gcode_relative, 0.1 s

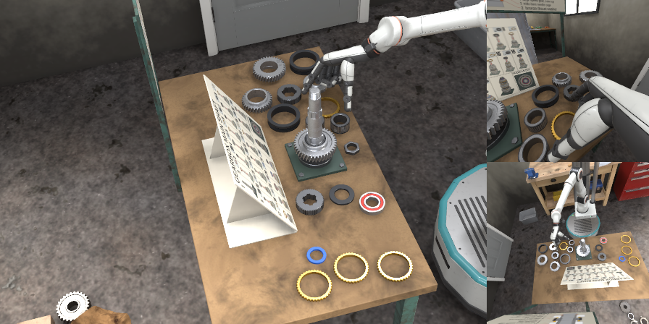R 693 -239 49, 40 41 -82, 72 -69 0, 94, tips 22 -12 176, 22 145 177, 9 62 105, -14 57 92, -31 56 82. Camera 1065 1255 1510, -4 -66 -75, -98 15 -9

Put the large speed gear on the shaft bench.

G91 G1 X3.0 Y15.9 Z14.6 A0.0 B-0.1 C-1.0 S94.6
